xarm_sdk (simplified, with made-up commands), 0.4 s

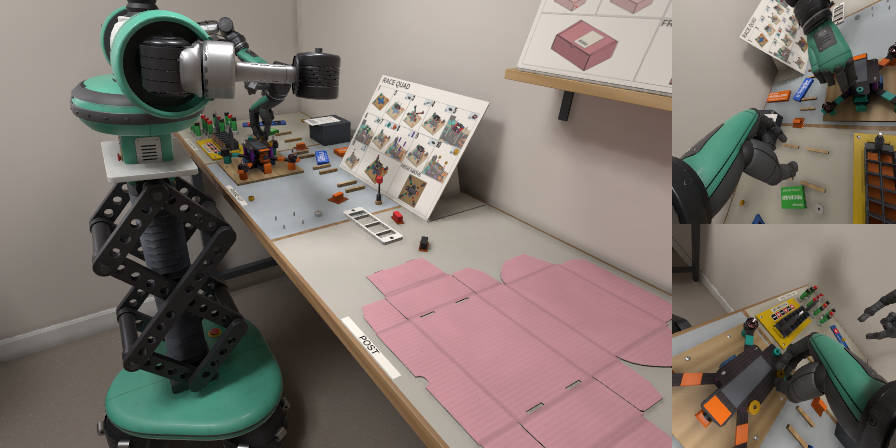R 324 150 92, 1 0 -100, -35 94 -1, 7, tips 14 35 124, 23 58 125, 6 57 124, -10 40 58, -21 40 53. L 382 354 185, 0 0 -100, -63 77 0, 21, tips 15 -22 125, 15 -72 125, 6 -43 74, -10 -40 66, -22 -39 60. Base. Camera -97 -1147 494, 41 78 -47, 89 -46 -1
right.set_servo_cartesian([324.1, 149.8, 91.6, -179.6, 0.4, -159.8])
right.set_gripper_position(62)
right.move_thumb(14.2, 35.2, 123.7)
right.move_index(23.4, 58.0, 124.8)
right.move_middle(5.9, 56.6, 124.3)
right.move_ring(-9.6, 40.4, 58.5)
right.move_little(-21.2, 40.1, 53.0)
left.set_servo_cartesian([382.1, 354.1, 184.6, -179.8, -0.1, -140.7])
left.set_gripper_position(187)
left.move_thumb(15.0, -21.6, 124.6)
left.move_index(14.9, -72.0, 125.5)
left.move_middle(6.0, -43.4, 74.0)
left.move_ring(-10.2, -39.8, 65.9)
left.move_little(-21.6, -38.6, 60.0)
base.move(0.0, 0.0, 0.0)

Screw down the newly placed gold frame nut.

right.set_servo_cartesian([322.7, 150.0, 91.1, -179.7, 0.2, -199.5])
right.set_gripper_position(0)
right.move_thumb(16.3, 44.2, 121.2)
right.move_index(22.4, 52.9, 123.0)
right.move_middle(5.6, 54.0, 123.0)
right.move_ring(-10.6, 42.0, 56.5)
right.move_little(-21.0, 40.7, 52.4)
left.set_gripper_position(190)
left.move_thumb(14.9, -21.3, 124.6)
left.move_index(14.8, -71.7, 125.4)
left.move_middle(5.9, -43.7, 73.5)
left.move_ring(-10.2, -39.8, 65.8)
left.move_little(-21.4, -38.6, 60.0)
base.move(0.1, 0.1, 0.0)
